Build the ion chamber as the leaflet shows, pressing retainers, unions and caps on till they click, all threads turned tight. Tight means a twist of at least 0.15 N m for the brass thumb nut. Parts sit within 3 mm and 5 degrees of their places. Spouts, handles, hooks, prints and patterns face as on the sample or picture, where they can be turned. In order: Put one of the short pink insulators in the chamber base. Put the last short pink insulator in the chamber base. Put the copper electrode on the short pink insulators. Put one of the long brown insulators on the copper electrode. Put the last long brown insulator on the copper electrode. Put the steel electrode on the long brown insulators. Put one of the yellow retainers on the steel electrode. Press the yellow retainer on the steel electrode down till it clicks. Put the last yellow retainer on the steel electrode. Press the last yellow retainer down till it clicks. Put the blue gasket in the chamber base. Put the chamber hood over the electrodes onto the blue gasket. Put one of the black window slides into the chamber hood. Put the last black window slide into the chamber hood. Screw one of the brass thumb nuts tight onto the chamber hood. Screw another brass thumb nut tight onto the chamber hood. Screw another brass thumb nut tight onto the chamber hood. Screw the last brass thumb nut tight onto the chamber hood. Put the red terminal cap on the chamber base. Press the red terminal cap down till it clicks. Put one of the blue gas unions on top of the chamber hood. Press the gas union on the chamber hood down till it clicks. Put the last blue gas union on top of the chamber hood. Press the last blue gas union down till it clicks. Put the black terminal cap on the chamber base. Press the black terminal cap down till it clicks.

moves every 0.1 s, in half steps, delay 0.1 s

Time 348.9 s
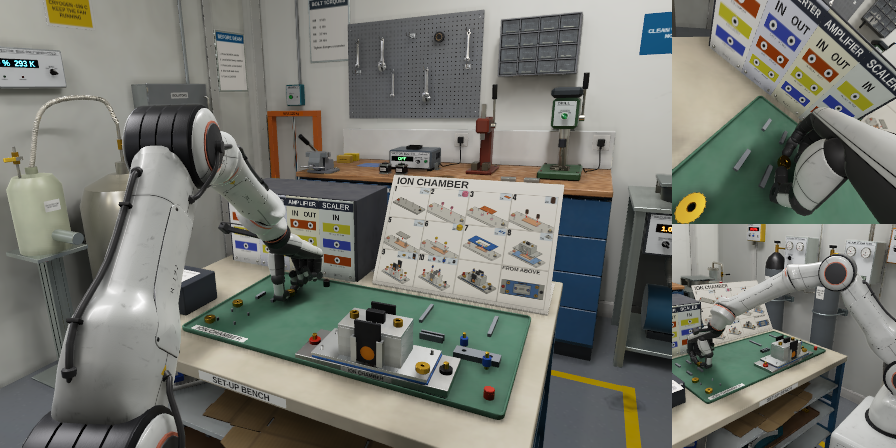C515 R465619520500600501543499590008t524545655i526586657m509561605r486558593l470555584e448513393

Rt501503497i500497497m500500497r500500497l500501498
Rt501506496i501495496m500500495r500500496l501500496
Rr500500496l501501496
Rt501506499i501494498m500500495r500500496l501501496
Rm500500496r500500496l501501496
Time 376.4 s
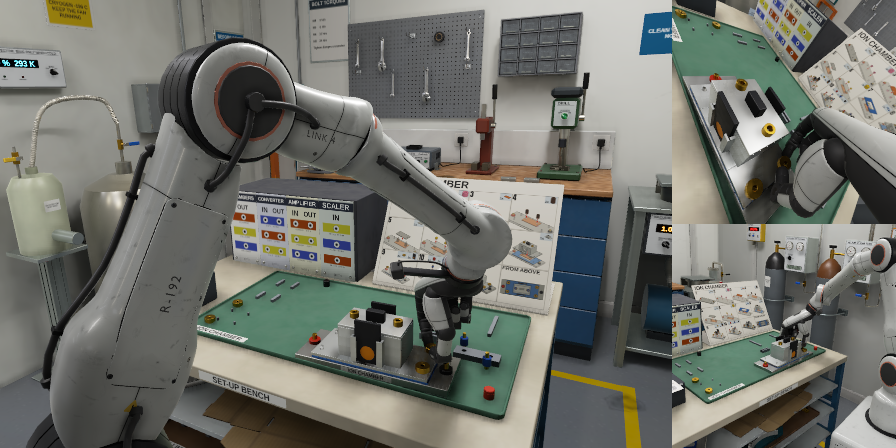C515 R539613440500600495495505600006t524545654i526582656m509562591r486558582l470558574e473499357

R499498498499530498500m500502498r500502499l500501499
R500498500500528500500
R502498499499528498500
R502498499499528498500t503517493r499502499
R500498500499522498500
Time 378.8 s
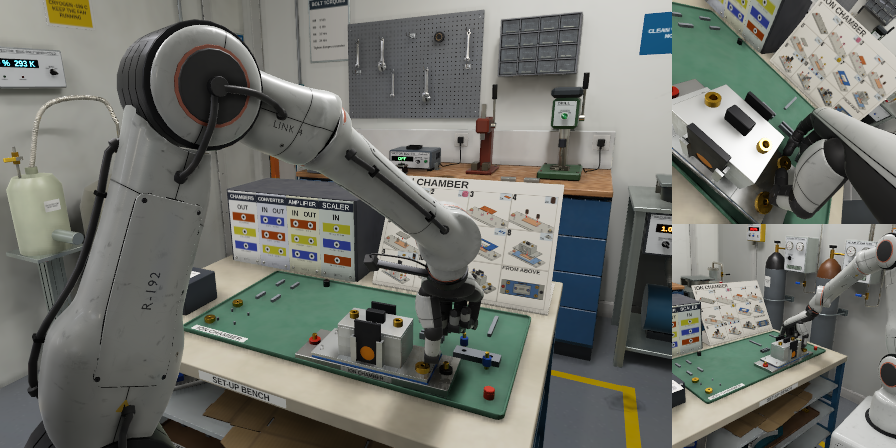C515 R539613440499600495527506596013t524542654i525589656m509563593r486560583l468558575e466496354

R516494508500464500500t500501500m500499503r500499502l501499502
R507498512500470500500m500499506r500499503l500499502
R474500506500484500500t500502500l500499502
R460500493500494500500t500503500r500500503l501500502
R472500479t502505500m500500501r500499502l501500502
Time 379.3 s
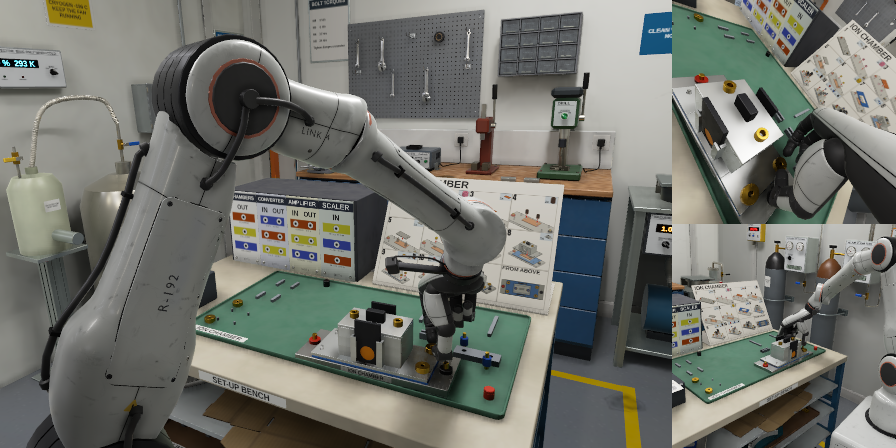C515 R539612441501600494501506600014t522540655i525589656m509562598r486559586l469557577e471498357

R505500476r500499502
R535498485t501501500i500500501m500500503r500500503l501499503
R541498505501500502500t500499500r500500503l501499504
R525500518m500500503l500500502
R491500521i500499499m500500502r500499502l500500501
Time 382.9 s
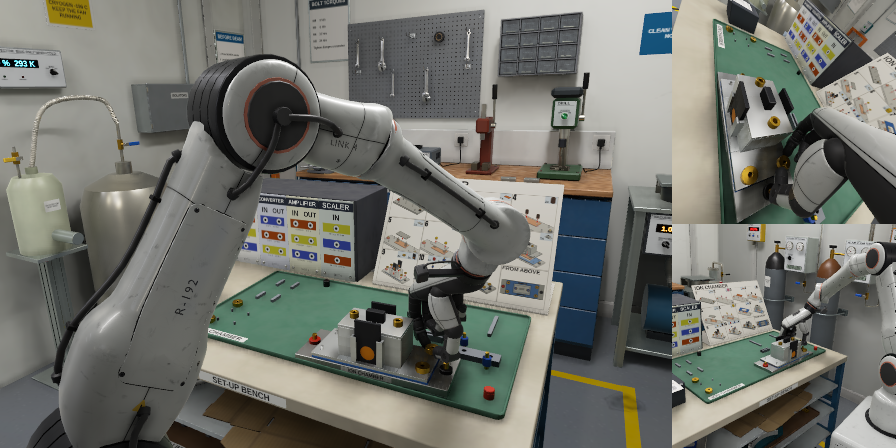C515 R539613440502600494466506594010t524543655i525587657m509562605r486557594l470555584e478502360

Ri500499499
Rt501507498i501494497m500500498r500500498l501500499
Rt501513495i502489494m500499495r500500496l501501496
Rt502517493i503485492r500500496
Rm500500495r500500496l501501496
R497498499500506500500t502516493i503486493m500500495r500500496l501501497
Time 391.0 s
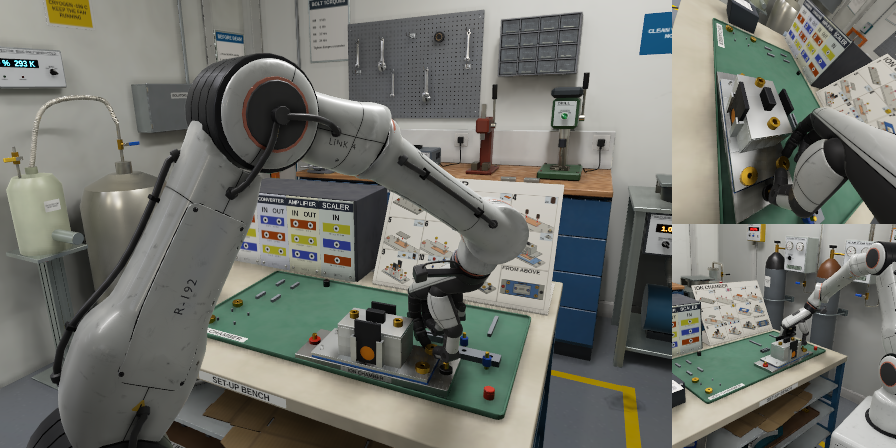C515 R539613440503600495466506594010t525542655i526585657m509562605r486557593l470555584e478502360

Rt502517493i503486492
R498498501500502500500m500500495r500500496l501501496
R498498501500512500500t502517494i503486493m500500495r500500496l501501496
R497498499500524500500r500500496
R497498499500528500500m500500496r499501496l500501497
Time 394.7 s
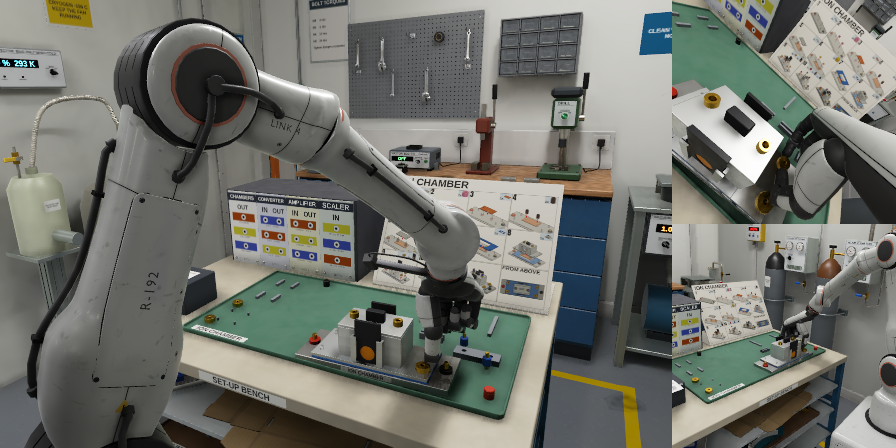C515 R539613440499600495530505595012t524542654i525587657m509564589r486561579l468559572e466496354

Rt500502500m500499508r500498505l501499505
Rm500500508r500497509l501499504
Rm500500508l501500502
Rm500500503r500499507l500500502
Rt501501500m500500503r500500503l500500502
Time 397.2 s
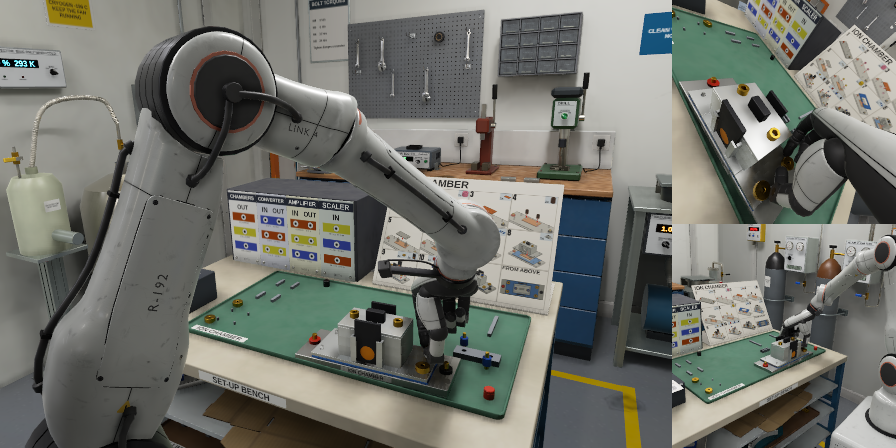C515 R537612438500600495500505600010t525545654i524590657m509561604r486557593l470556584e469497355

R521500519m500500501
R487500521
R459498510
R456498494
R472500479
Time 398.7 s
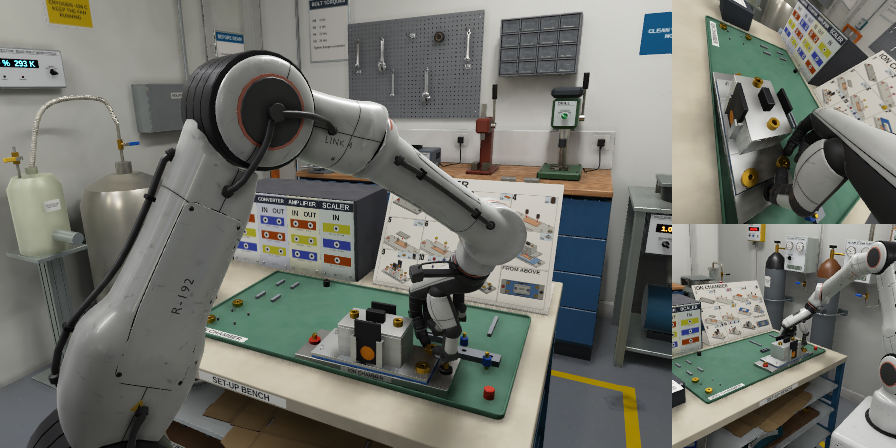C515 R539613440503600495468505595011t524543655i525590657m509561605r486557594l470556585e477502360

hold
hold
hold
R498498501497500499500i500499500
Ri500497500
Rt500500499i500495500
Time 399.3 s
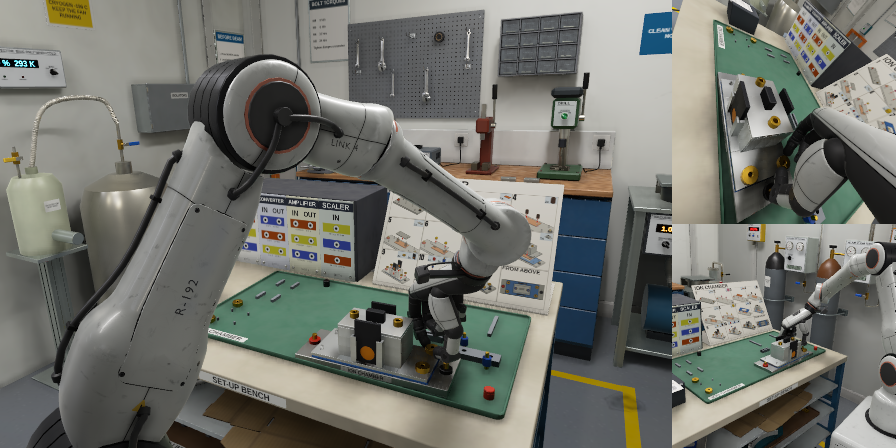C515 R539613440502600495466506594011t524544655i525590657m509561605r486557594l470556585e478502360

hold
Ri500495500
Ri501495500
Rt500501500i500498500
Rt501507498i501495497m500500498r500500499l501500498
R499498498t502513495i502490494m500500495r500500496l501500496
R499498498500502500500t502517493i503486492
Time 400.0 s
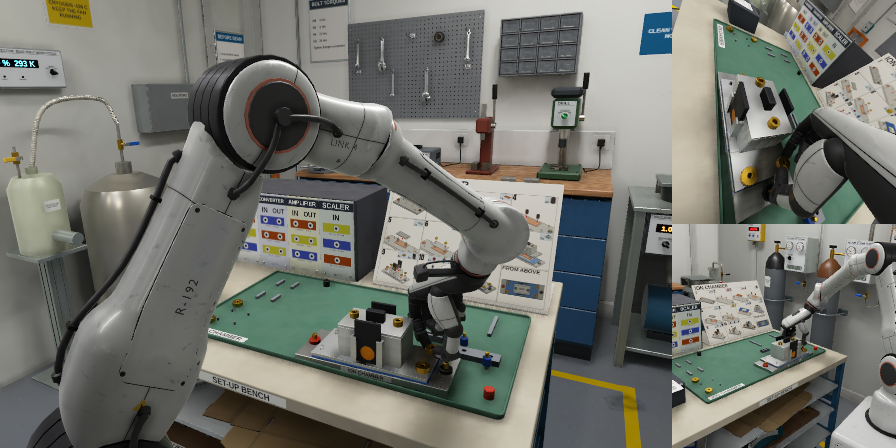C515 R539613440502600494466506594007t524544654i526583656m509561604r486557593l470556584e478502361

R499496498500512500500m500500495r500500496l501501496
R499496498500522500500t502516494i503485493m500500495r500500496l501501496
R497496499500528500500r500501496
R499496498500530500500m500500496r500501496l500501497
R499498498501528497500m500500496r500501496l500501497
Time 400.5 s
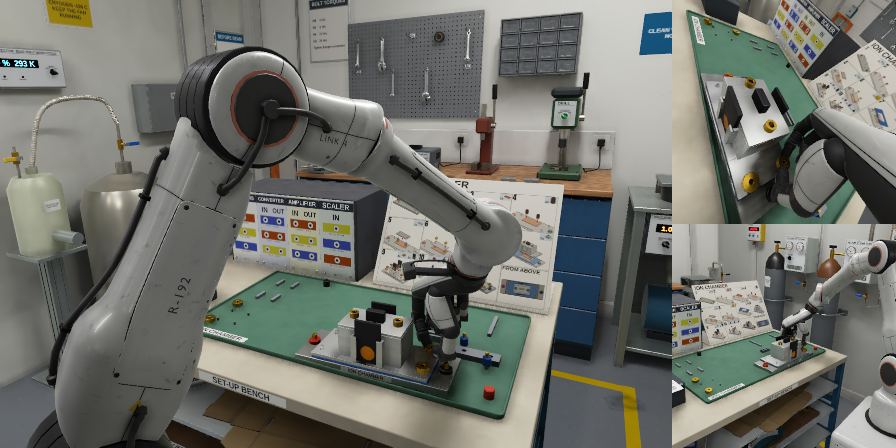C515 R539613440501600494482506598005t523545654i527582656m509562596r486557586l470557578e476501359

R499498498501528497500
R499498498499528498500t504516493m500501496r500501496l500501497
R499498498500530500500
R499498498500528500500
R500498500499528498500t506516493m500502498r499502498l500501499
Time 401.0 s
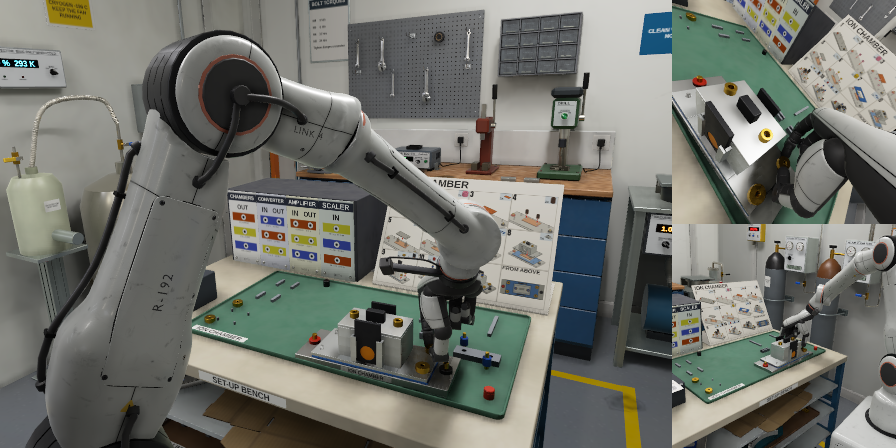C515 R539613440499600494509506599006t522545654i527582656m509563591r486559581l469559573e470498356

R500498500499528498500
R500498500501526497500
R500498500501518497500
hold
R500498500
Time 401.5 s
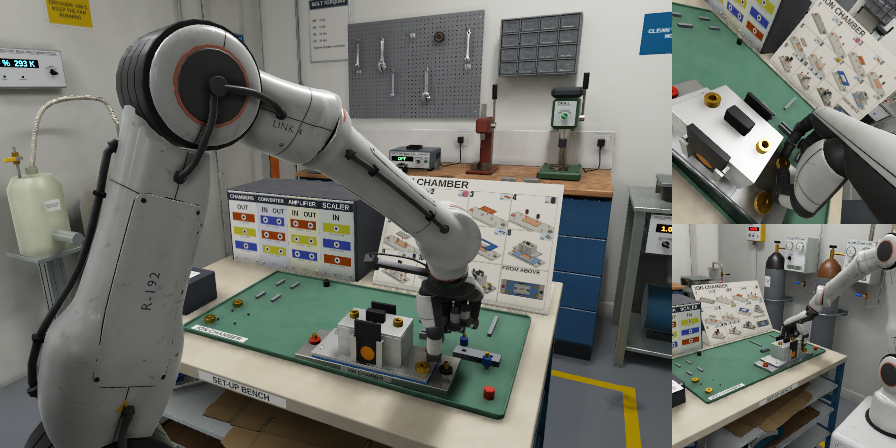C515 R539613440499600495529505595007t522545654i528582656m509564589r486560580l469560572e466496354

hold
Rt505513495i500489494r500501500
R499498498t502504498i500496498
R498498496500496500500t500499500i501500500r500499500
R498496494500476500500t500499500i501501500r500499500
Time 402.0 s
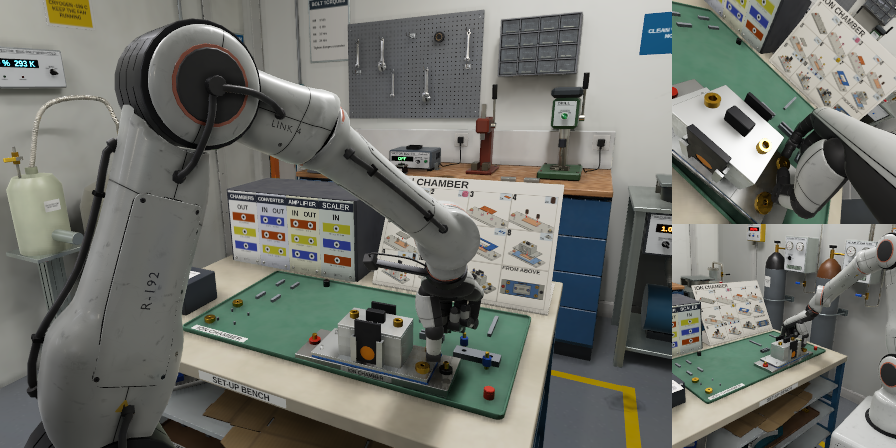C515 R539613440499600495529505596008t521544654i527583657m509564589r486561580l469560573e466496354

R498494494500456500500t500498500i500501500
R498496496501446502500t500498500i500501499
R499498498501444502500t500498500i500501499
R499500498501442502500t501500500
R497502497499446503500t500501500i500500499
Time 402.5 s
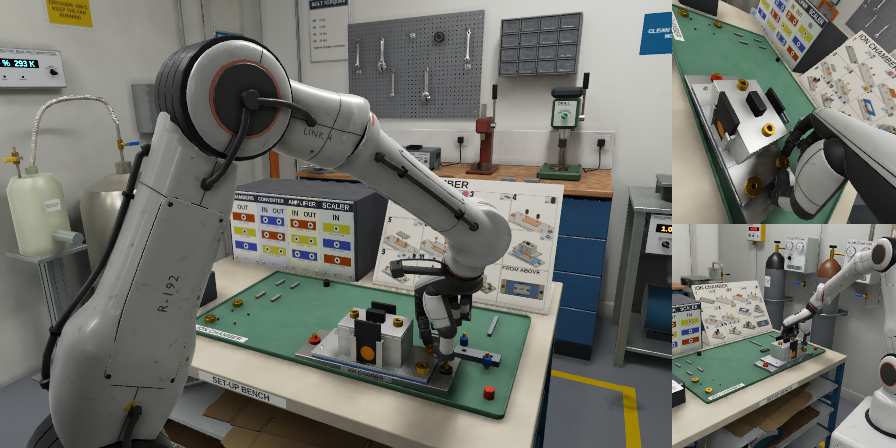C515 R539612439502600495486506599013t521542654i527587657m509564589r486559580l469560573e472499357

R497502497499466503500
R499500498501486502500i501498499
hold
hold
hold
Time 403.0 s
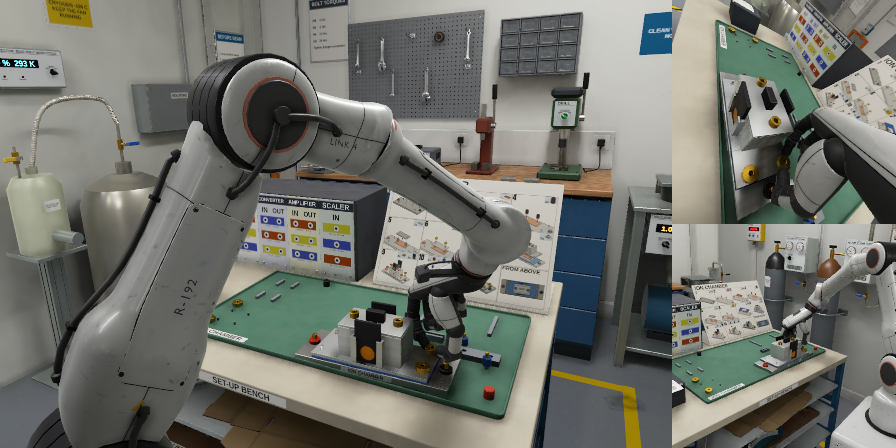C515 R539613440502600495465506594011t521543654i528587656m509564589r486559580l469560573e478502360

R498498501
R499498503500502500500t503504501i497500500m500497517r500498514l501496512
R499500503t503506500
R498498501500500500500t503501500
Rt502505498i501494498m499501501r500500501l500500501
Rt502511495i502488495m500500496r500500496l501500496
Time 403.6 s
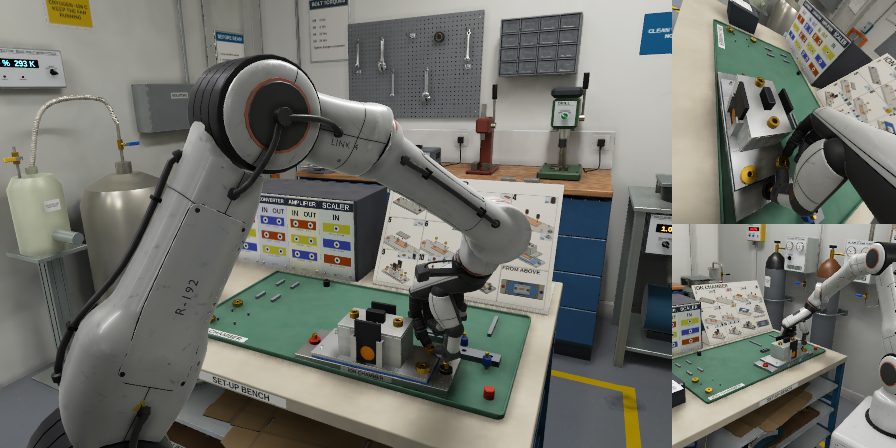C515 R539613440502600495466506594008t524544655i525587657m509561605r486557593l470556584e478502360

Rt503516493i503485493m500499495l501501496
R497498499500502500500m500500495r500500496l501501496
R497498499500512500500t503517493i502486493m500500495r500500496l501501497
R497498499500524500500t503516494m500500496r500501496l501501497
R497498499500528500500m500500496r500501496l500501497
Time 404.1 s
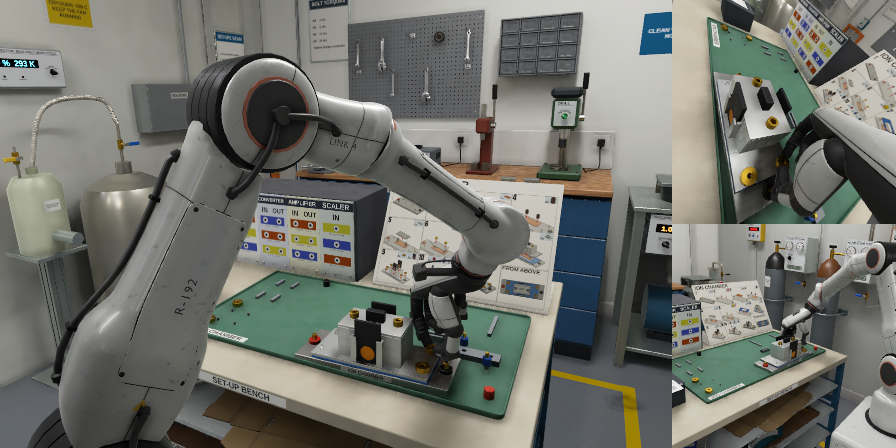C515 R539613440501600494471506596005t523546654i525584656m509561597r486557587l470557578e478502360

R497498499500528500500m500500496r500501496l500501497
R497498499502530499500m500500496r499501496l500501497
R497498499502530499500m500501496r499501496l500501497
R496498500499530498500
R496500500499528498500m500502498r500502498l500501498
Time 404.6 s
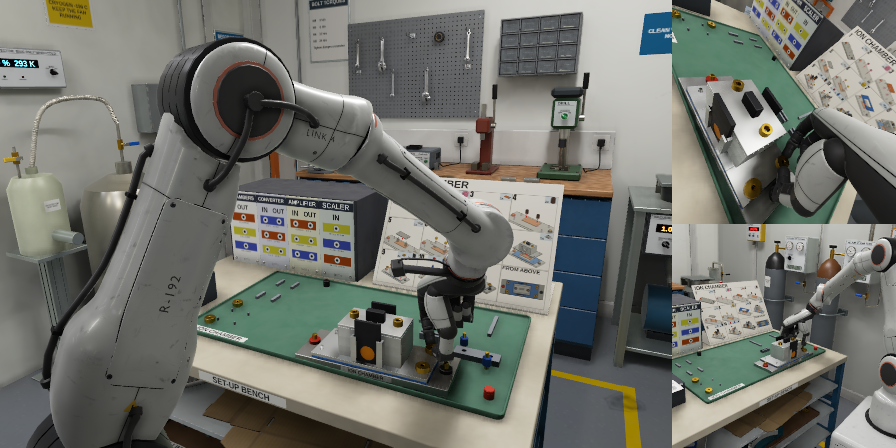C515 R539613440499600494498506600005t521546654i525584656m509562591r486559581l469559573e473499357

R497500499499530498500
R497500499500530500500
R497500499500530500500
R498500501499528498500t508516493m500501499r499501499
R496500502499518498500
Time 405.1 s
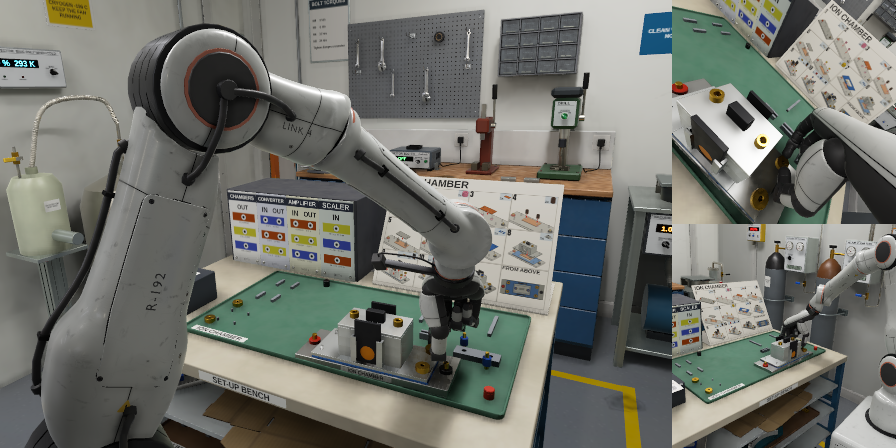C515 R539613440497600495524506597006t520547654i525584656m509564590r486560580l469560572e468497355

hold
hold
R497500499t506512495i502490495
R498500496500498500500t502504499i501497499
R497500497500478500500t500499500i500501500
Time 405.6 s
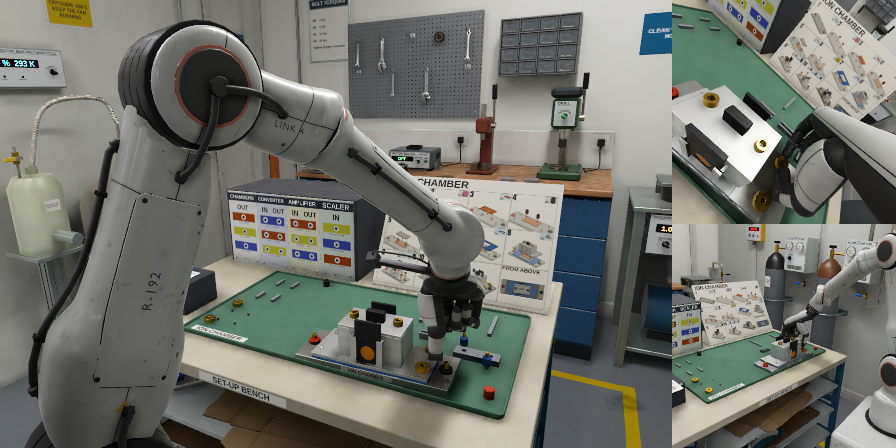C515 R539612440498600495528506596006t521547654i525584656m509564589r485561579l469560572e466496354

R493500499500456500500t500498500
R496500500502446499500t500497500i500501499
R497500499502444499500t500497500i500501499
R499500498500444500500
R497500499500448500500
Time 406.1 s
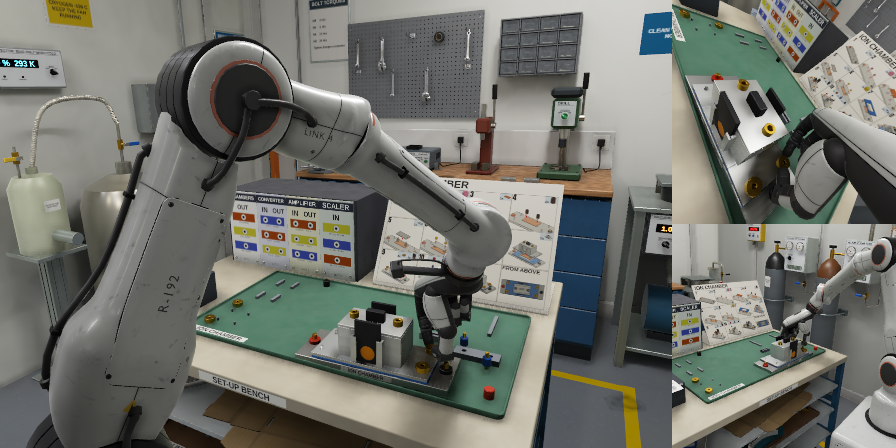C515 R539613440502600494486506599011t521544654i525587656m509564589r485561579l469560572e472499357

R497500499501466502500t500501500
R499500498501486502500r501500500l499500500
hold
hold
hold
R500498500r499500500l501500500
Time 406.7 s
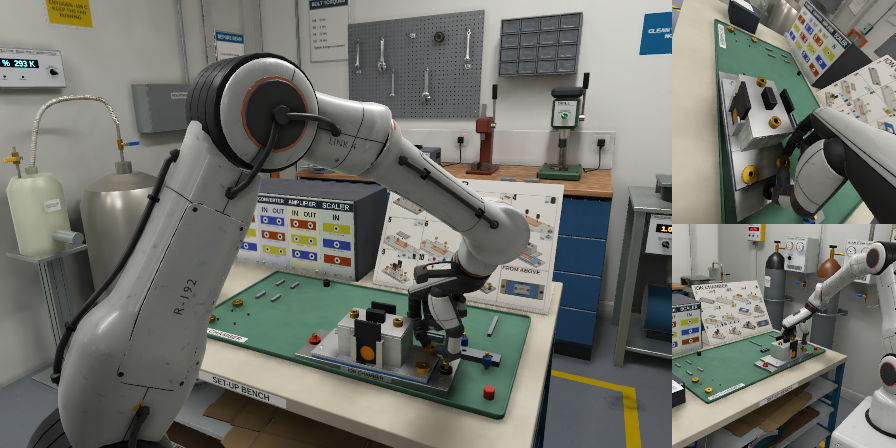C515 R539613440503600495466505594010t521544654i525587656m509564589r486561579l468560572e478502360

R501498502499500503500t503503501i499501501m500497517r499496515l502496513
Rt503505501
R498498501t503500500
Rt502504498i501495498m500501501r500501501l501500501
Rt502510496i502489495m500500496r500500496l501501496
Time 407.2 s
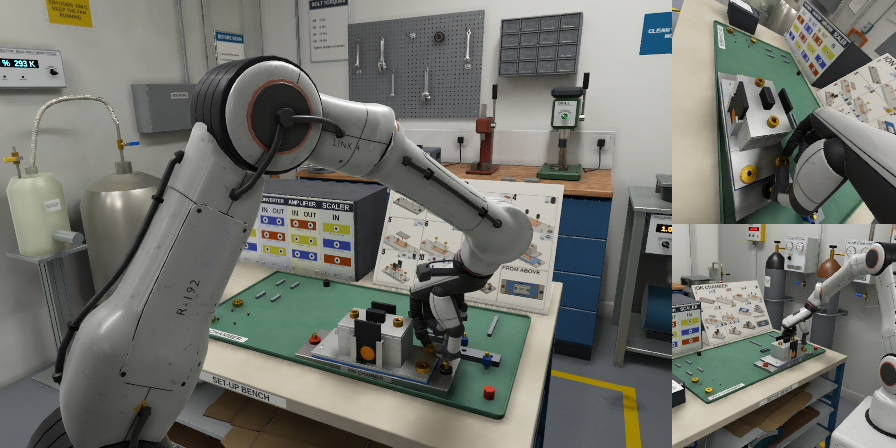C515 R539613440501600495466506594008t524545655i525588657m509561605r486557594l469556585e479503361

Rt503516493i503485492m500500495
R497498499500502500500i502487494m500500495r500500496l501501496
R497498499500512500500t503516494m500500495r500500496l501501497
R497498499502524499500i503487494m500500496r500501496l501501497
R497498499501530497500m500500496r500501496l500501497
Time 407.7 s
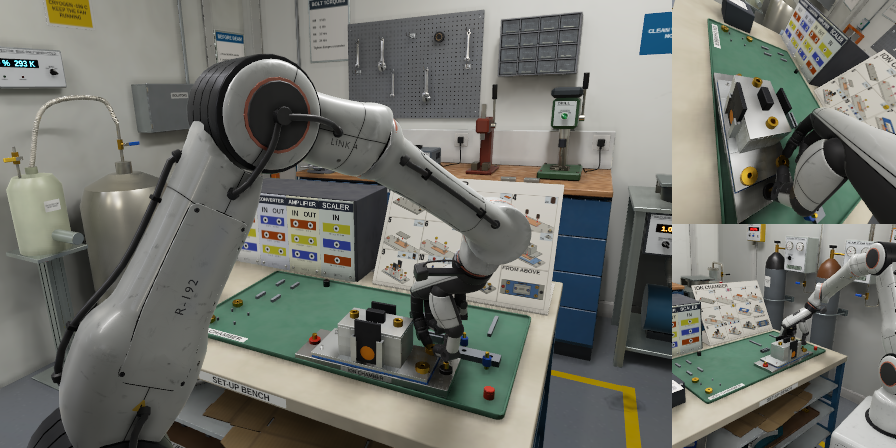C515 R539613440501600494471506596005t523547654i525585656m509561597r486557587l470557579e478502360

R497500499499530498500m500500496r500501496l500501497
R498500501500528500500m500500496r500501496l500501497
R498500501500528500500m500501496r500501496l500501497
R498500501500530500500
R496500500499530498500m500502498r500502498l500501498
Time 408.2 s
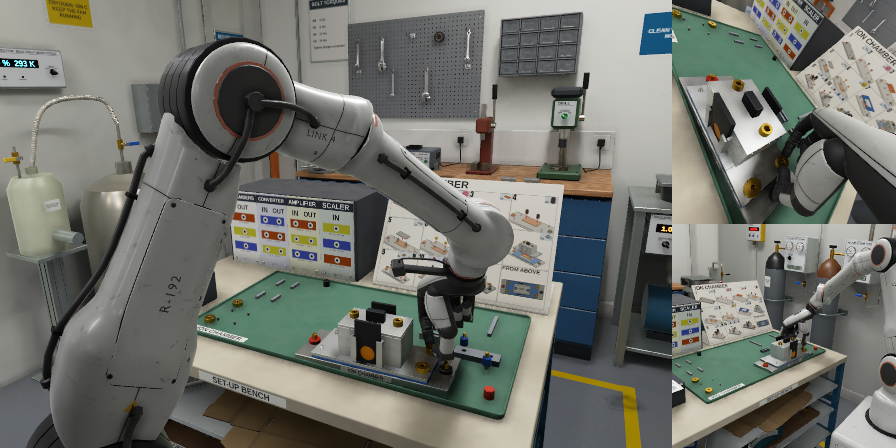C515 R539613440499600494498506600005t521547654i527584656m509562591r486558581l469559574e473499357

R496500500501530497500
R496500500501530497500
R496500502500530500500t508516493i501488494m500501499r499502499
R496500502500528500500
hold
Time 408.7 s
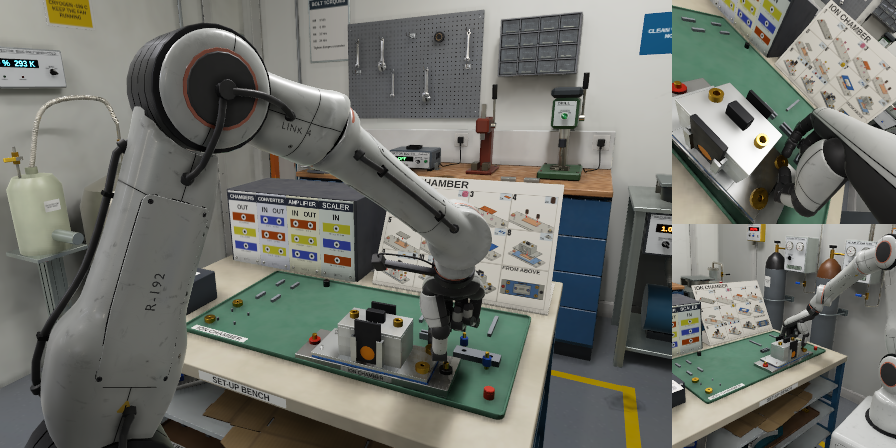C515 R540613440498600495524506597005t519547654i526584656m509564589r486561580l469560572e468497355

R494500502499506498500
hold
hold
R497500499t507512495i501492496
R497500497500498500500t502504499i500497499
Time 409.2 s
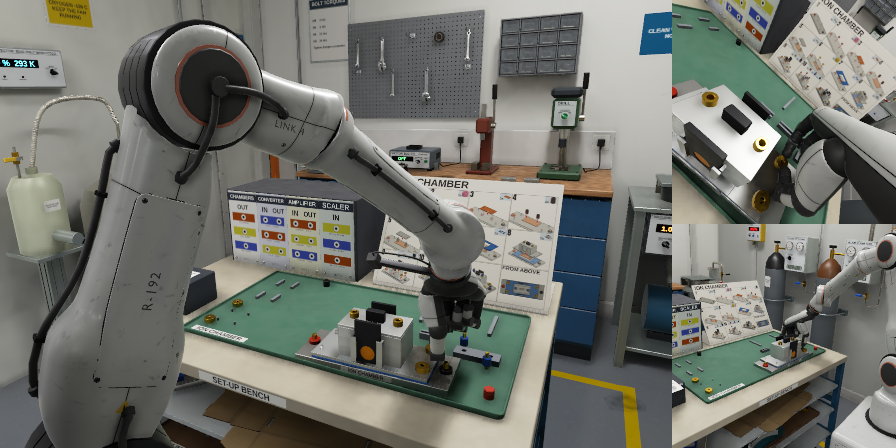C515 R540612439498600495529505596005t519547654i526584656m509565589r485561579l469560572e466496354

R495500498500478500500t500499500i500501500
R491500499500456500500t500498500i500501500
R494500500500446500500t500497500i500501500
R496500500500444500500t500497500i500501499
R497500499500444500500i500501499
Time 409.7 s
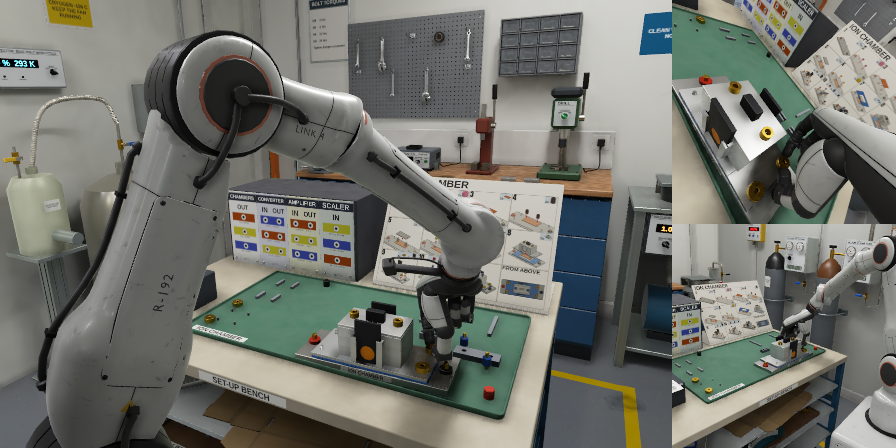C515 R539612440501600494496506600009t519545654i525587656m509565589r485561579l469560572e471498356

R499502498501448502500
R499500498501468502500t501500500
hold
R499498498
Rr501500500l499500500
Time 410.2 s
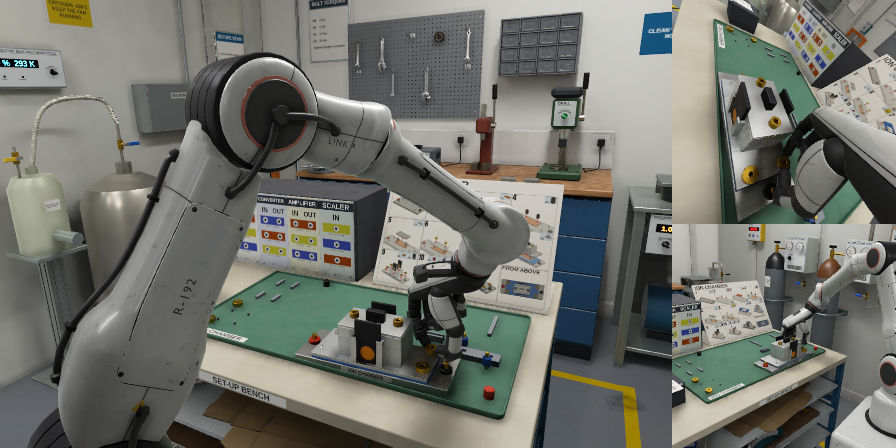C515 R539613440502600495466506594011t520544654i525587655m509565589r485561579l469560572e478502360

R499500498500500500500
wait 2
R498498501r499500500l501500500
R499498503500498500500t505503500i500502501m499497517r499496514l503496512
Rt505506500i499502501
R500498500t503501500
Rt502503499i500496499m500501502r500500502l500500502
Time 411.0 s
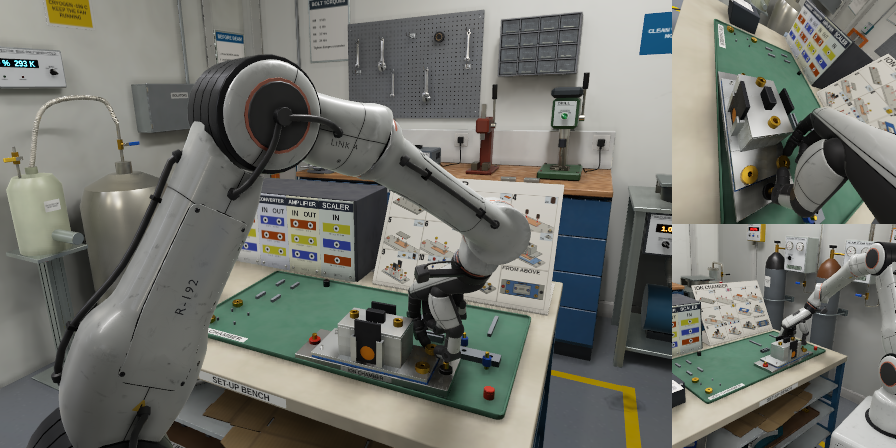C515 R539613440502600495466506594009t523545654i525589656m509561602r486557591l470556582e478502360

Rt502508496i501491496m500500496r500500497l500500497
Rt503514494i503486494m500500495r500500496
Rt503515494i503487494m500500495r500500496l501501496
Rt503515494i502488495m500500495r500500496l501501496
R496496500500502500500m501500496r500501496
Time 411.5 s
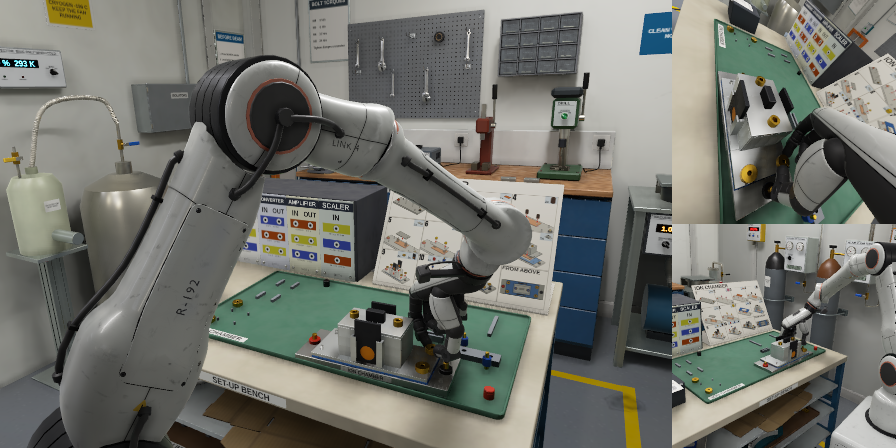C515 R539613440502600495465506594005t524547653i526585655m509561600r486557589l470556581e479503361

R496496500500512500500m501500496r500501496l501501497
R498498501500524500500i502488494m500500496r500501496l500501497
R498498501500530500500m500500496r500501496l500501497
R498498501500530500500m500501496r500501496l500501497
R496498502500528500500
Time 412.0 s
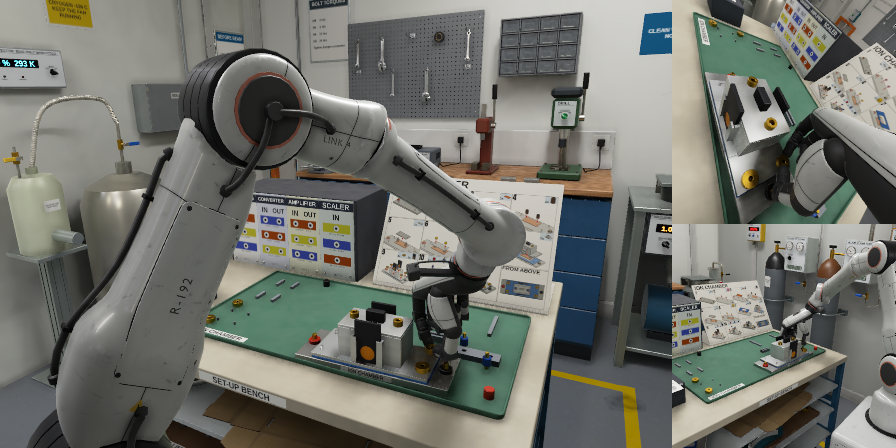C515 R539613440501600494479506598005t522547654i525585655m509561593r486558583l470558575e476501359

R496498502499530498500t505515494m500502498r499502498l500501498
R496498502499530498500
R496498500502530499500
R496498500502530499500
R494498502499530498500
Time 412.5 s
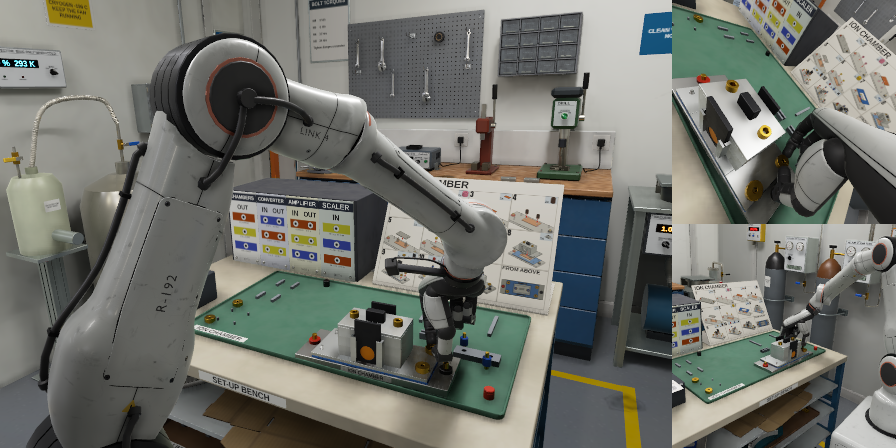C515 R540613440499600494505506600005t521547654i526584655m509564590r485560580l469559572e471498356

R494498502499530498500
R494498502500528500500
R494498502500518500500
Rt509515493i502490495m500500499r500501499
hold
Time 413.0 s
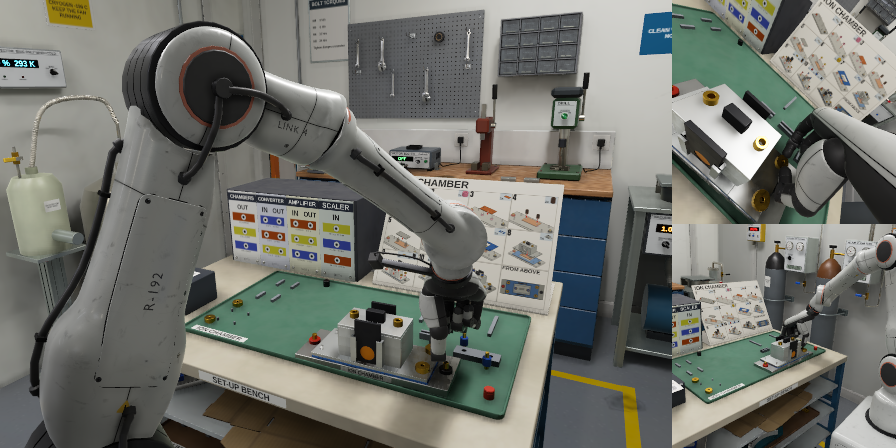C515 R540613439497600495528506596005t519548654i526584655m509564590r485560580l469559572e467496354

hold
R496500500t505508497i501495498
R497500497500498500500t499500500i499500500m500500501r500499500
R493498499499478498500t500499500i500501500
R491498499499458498500t500498500i500501500
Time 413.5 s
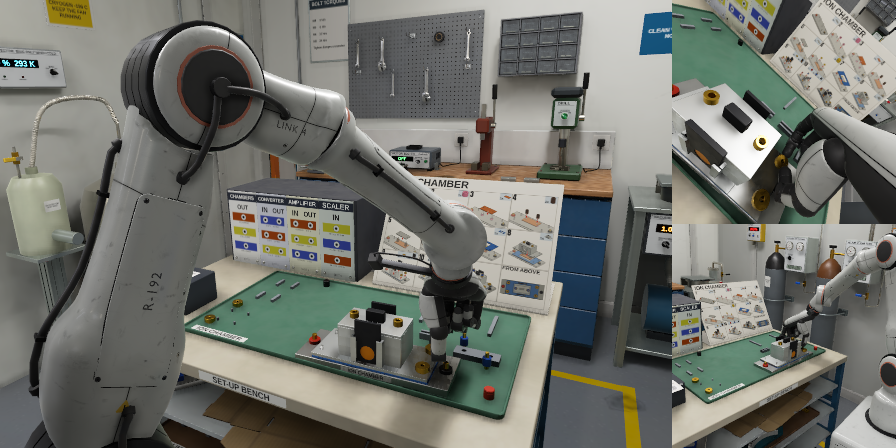C515 R539613439498600495525506597006t518547654i525585655m509564589r486560580l469559572e467496354

R494498500500448500500t501497500i500501500
R496500500501446502500i500501499r500501500
R497500499501446502500
R499500498500450500500
R501500497500466500500
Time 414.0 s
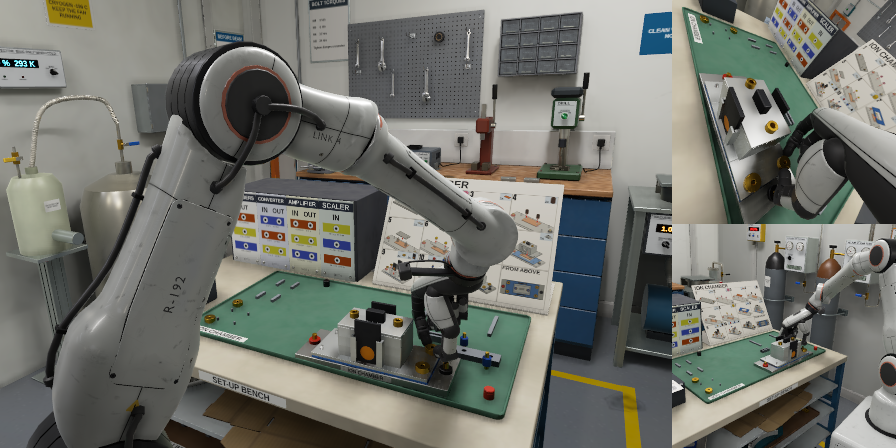C515 R538613440503600494477506597010t519544654i526587655m509564590r486560580l469559572e474500358

R499500498501488502500
R499498498501498502500
hold
hold
R501498502i500499500
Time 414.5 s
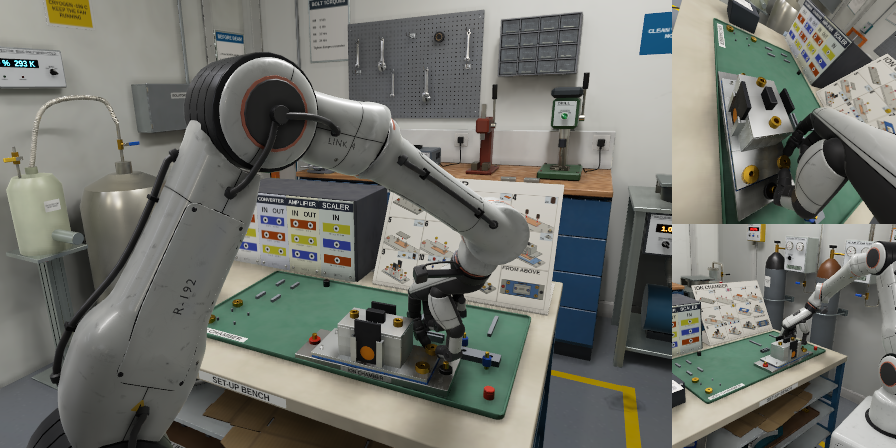C515 R539613440503600495466506594010t519544654i526587655m509564590r486560580l469559572e478502360

R500498504501500502500t506504501i499502502m499498516r500497514l501496512
Rt506506501
Rt504501500l500498510
Rt503504498i501496499m500501502r500500502l500500502
Rt503509496i502490496m500500496r500500496l501501497
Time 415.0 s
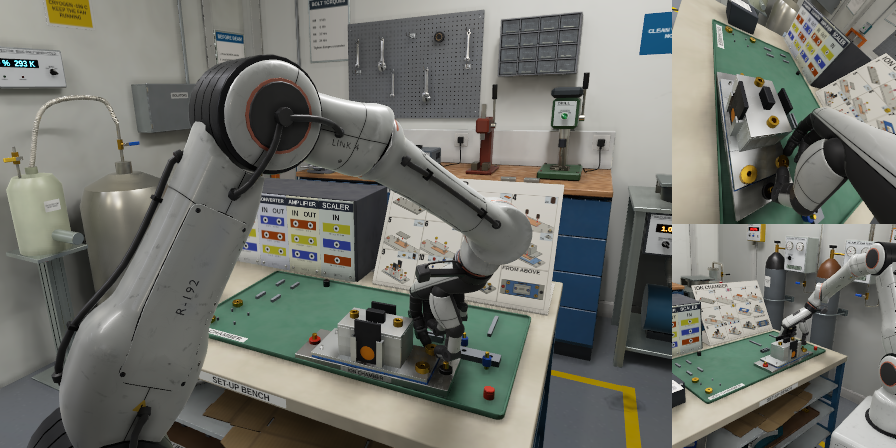C515 R539613440502600495466505594009t523545655i525590657m509561605r486557593l469555584e478503360

Rt503515493i502485493
Rt503516493i502488494m500500495r500500496l501501496
Rt503516493i502488494m500500495r500500496l501501496
R496496502500502500500r500500496
R496496502500512500500m500500496r500501496l501501497
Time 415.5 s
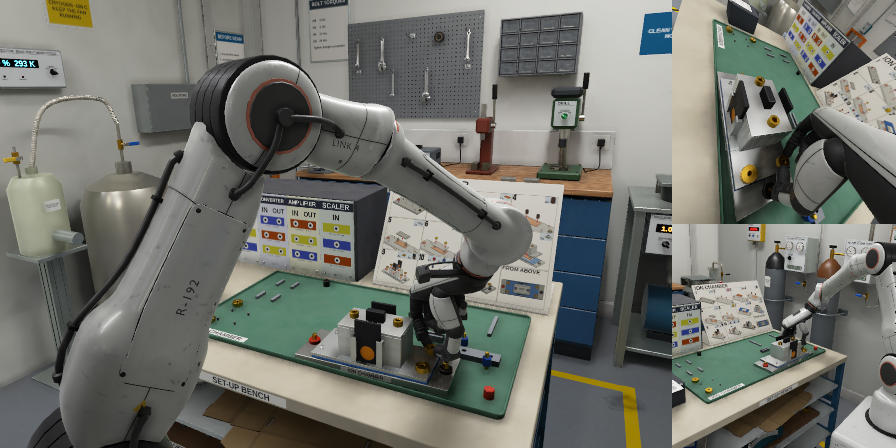C515 R539613440502600495466505594004t523547654i526585655m509561598r486557587l470557578e479503360

R496496502500522500500m500500496r500501496l500501497
R496496502500528500500
R498496501499530498500m500500496r499501496l500501497
R496496502499530498500
R496498502500530500500m500501497r499501497l500501498
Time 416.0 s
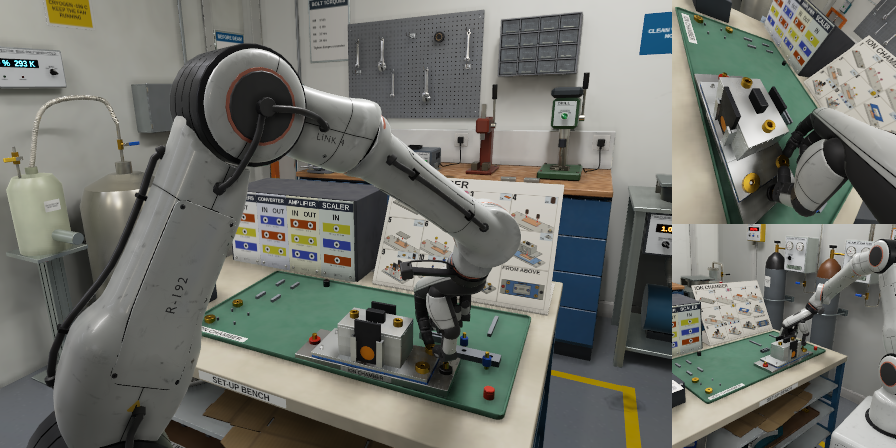C515 R539613440500600494487506599004t521547654i525585655m509561592r486559582l470558574e475500358

R496498502502530499500
R496498502501530497500t506516494m500502499r500502499
R494496502499530498500
R494498502500530500500
R494498502500530500500
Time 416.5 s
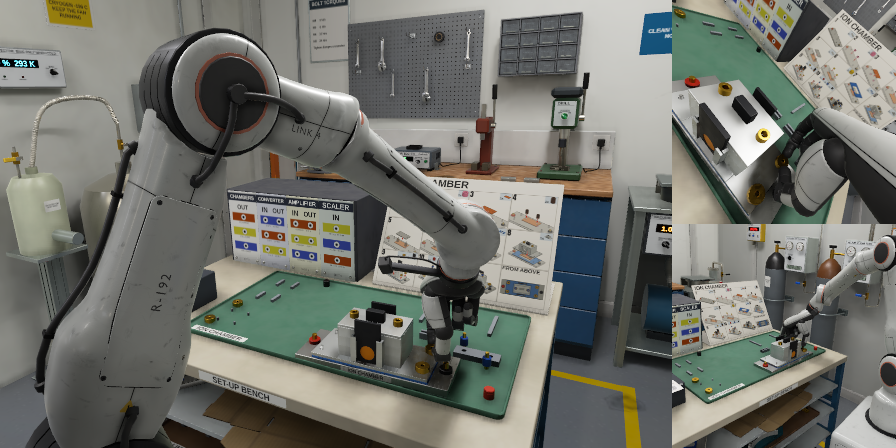C515 R540613440499600494514506599005t519548654i526584655m509564589r486560580l469559573e470498356

R494498502500528500500t508516493i502490495
R494498502501518497500
hold
R493498503500502500500
hold
